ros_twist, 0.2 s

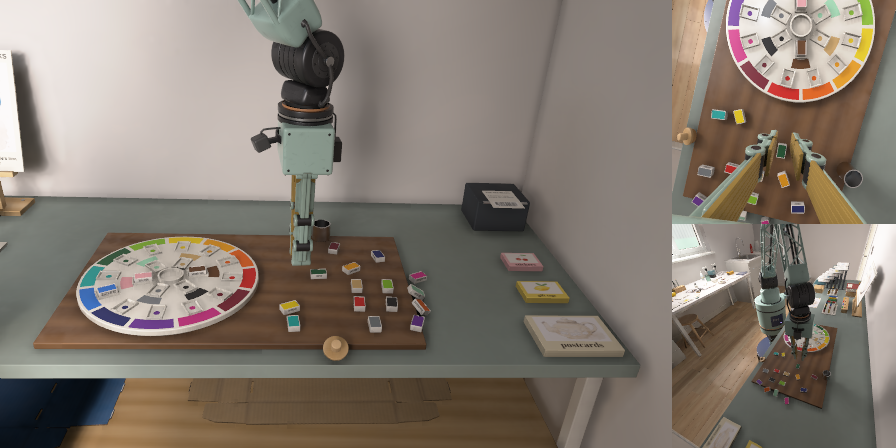R 742 -133 74, -1 1 -100, 68 73 0, 26. Base. Camera 68 -699 566, 72 53 -45, 61 -79 5

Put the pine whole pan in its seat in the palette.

twist: {linear: {x: 0.077, y: -0.075, z: -0.025}, angular: {x: 0.01, y: 0.00, z: -0.07}}
gripper: {position: 0.026}
cmd_vel: {linear: {x: 0.000, y: 0.000}, angular: {z: 0.00}}
